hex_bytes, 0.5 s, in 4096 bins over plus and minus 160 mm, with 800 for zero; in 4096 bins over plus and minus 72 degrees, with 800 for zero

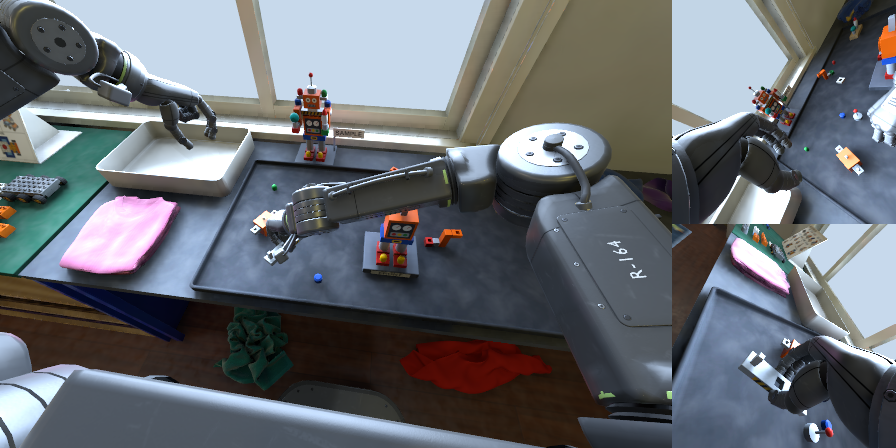R -114 477 312, 0 100 0, -76 0 65, 19, tips 13 24 104, 20 55 105, 5 56 105, -8 34 50, -18 33 46. L -253 270 411, 0 100 0, -62 0 -79, 30, tips 13 -18 104, 20 -60 105, 5 -61 105, -9 -34 55, -18 -33 49. Base. Camera 551, 0 79 61, 100 0 0

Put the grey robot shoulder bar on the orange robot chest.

4BB4BA319806804A47F1A80080080080080080080080080080180C7F27FD80E7EA800800800800800800A00800800800800800800800800800800800800800800800800800800
